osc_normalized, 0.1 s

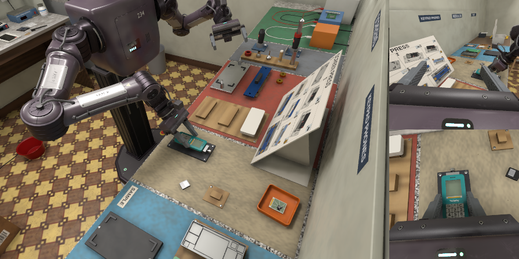R 462 -140 47, 63 7 -77, 11 -99 0, 51. L 427 195 268, 63 -78 -7, -77 -61 -18, 110. Base. Camera 844 -577 712, -43 53 -73, 81 58 -6

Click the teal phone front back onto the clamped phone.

[0.000, 0.000, 0.000, 0.000, 0.000, 0.000, -0.16, 0.000, 0.000, 0.000, 0.000, 0.000, 0.000, -1.00, 0.000, 0.000, 0.000]
